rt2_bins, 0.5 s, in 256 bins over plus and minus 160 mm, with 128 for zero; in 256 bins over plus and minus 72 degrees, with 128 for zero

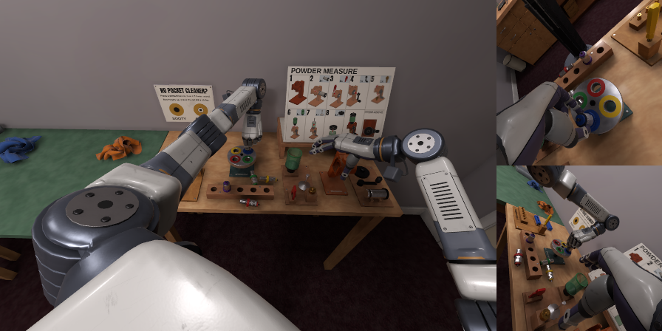R 578 149 1055, -1 34 -94, -1 94 34, 96, tips 15 -12 123, 21 106 124, 4 106 125, -13 107 122, -28 104 102. L 579 475 943, 16 12 -98, 79 59 20, 12, tips 15 -28 124, 16 -64 125, 7 -45 63, -10 -43 56, -22 -42 51. Base. Head 42 47. Camera 110 53 1484, 51 46 -73, 67 -74 0

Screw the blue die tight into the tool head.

0 128 128 128 128 128 128 0 128 128 128 128 128 128 128 128 128 128 128 128 128 128 128 129 127 129 128 128 180 206 127 146 132 126 111 132 128 128 128 128 128 128 128 128 128 128 128 128 128 128
